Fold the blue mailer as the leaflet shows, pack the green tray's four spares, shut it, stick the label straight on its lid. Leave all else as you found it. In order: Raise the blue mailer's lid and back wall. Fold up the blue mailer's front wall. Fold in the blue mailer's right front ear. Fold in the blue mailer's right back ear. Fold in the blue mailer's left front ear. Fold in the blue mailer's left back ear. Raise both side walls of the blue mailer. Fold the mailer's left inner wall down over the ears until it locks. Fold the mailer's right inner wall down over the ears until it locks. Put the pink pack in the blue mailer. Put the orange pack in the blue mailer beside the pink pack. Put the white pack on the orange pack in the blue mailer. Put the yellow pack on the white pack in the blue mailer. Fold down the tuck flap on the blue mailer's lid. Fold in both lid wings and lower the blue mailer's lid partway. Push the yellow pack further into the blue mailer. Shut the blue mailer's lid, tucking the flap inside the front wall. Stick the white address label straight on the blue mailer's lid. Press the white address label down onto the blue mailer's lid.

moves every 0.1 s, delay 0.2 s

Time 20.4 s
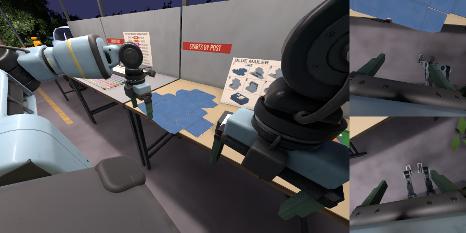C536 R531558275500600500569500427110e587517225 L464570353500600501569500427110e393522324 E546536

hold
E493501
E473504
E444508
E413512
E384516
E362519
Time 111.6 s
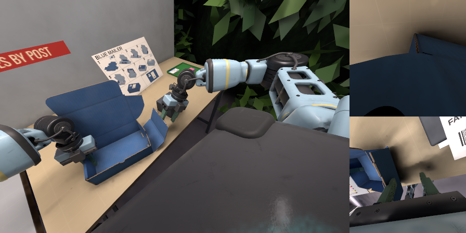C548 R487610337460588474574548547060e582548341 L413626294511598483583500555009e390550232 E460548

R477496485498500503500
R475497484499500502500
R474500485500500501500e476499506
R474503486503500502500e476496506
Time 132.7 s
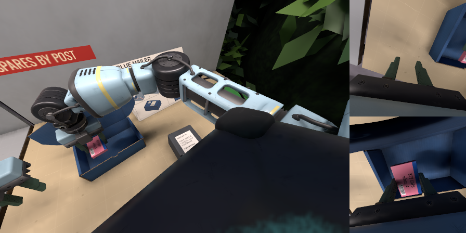C548 R422609306500600500578500563053e496545323 L399597264500600500577500564040e375531192 E460548

R500532500
R500524500
R500515500
R500510500
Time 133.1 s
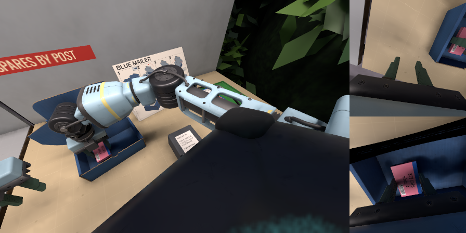C548 R421622306500600500578500562053e495551322 L399597264500600500577500564040e375531192 E460548

R500509500
R500506500
hold
hold
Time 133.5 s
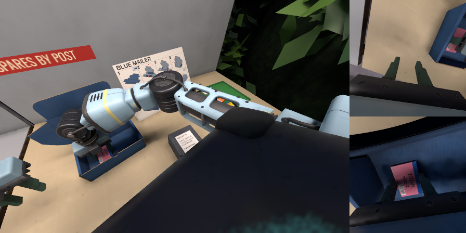C548 R421627306500600500578500562053e494554321 L399597264500600500577500564040e375531192 E460548

R500501500500500500512
R500499500
hold
R500496500
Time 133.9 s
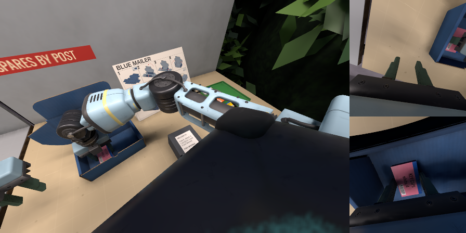C548 R421627306500600500578500562064e494554321 L399597264500600500577500564040e375531192 E460548

R500482500
R500465500
R501453501
R506450503500502500500e506468507
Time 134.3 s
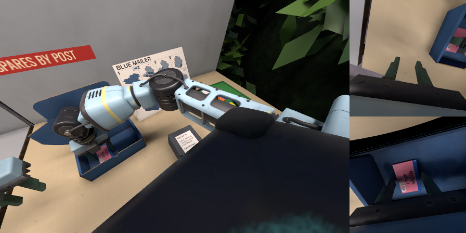C548 R421622306500600500578500562065e495552321 L399597264500600500577500564040e375531192 E460548

R522463514500510499500
R538479524500518499500
R548491531499522500500
R552493533499524500500
